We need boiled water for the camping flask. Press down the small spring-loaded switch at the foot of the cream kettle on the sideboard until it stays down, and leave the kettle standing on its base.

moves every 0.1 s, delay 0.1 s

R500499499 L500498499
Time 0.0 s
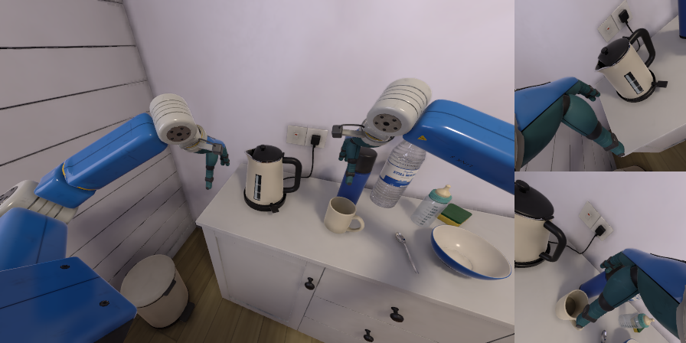C536 R562573357500600500525500597096t515488623i521606624m504606625e616548279 L470580361500600500475500403096t515512623i521394624m504394625e393567311

Lt507496501i500497499m500499500
Lt537474501i501491496m500491499
Lt558443487i503475486m500477495
Lt552417467i505469479m500461482
Lt513409453i505469475m500464479
Lt487435462
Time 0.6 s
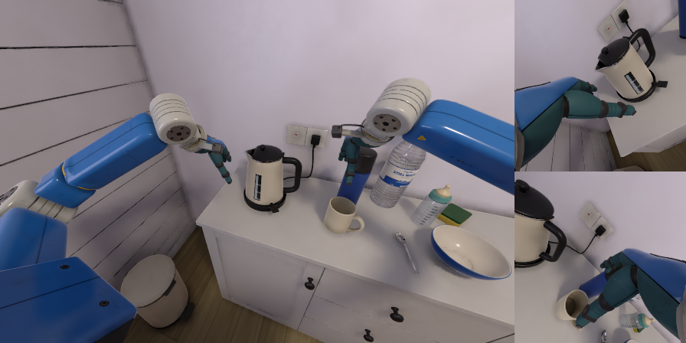C536 R562573357500600500525500597096t515488623i521606624m504606625e616548279 L470580361500600500475500403084t562479620i523380617m504378623e393567311

Li501497496m500492493
Lt486489495i498505505m500501501
Lt495505505i492528522m500524515
Lt492520511i490559528m500577515
Lt483535511i493581520m501597484
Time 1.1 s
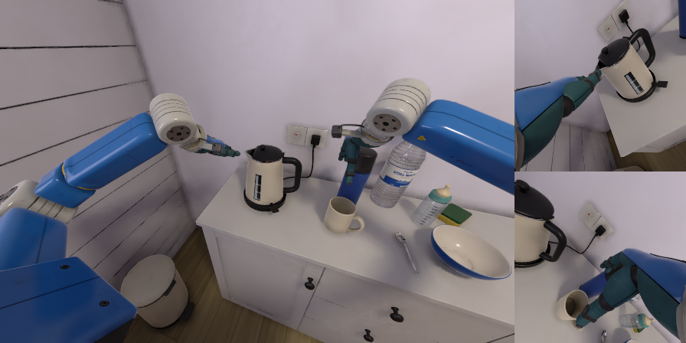C536 R562573357500600500525500597096t515488623i521606624m504606625e616548279 L470580361500600500475500403026t559400578i524365606m504354609e393567311

Lt471544501i497565508m502579458
Lt472538494i501538498
Lt480525495i501512498
Lt491510496i500504499
Lt495503497i500503499m501501494
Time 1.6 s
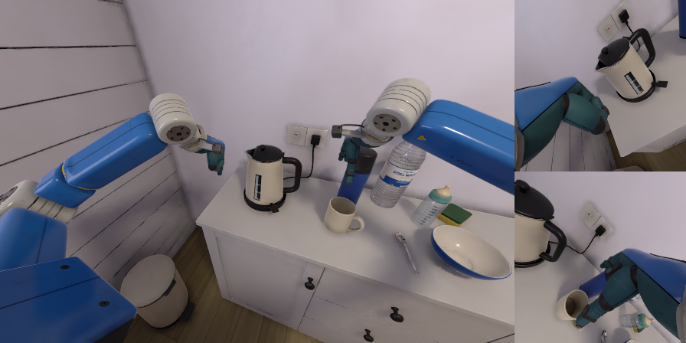C536 R562573357500600500525500597096t515488623i521606624m504606625e616548279 L470580361500600500475500403000t527451584i517446626m506456580e393567311

L507500497501503500500t497502498i500504499
L516502494503507499500t498502499i500504499
L526505491504512498500t499501499m500500499
L534507490505515498500
L538509489506517497500
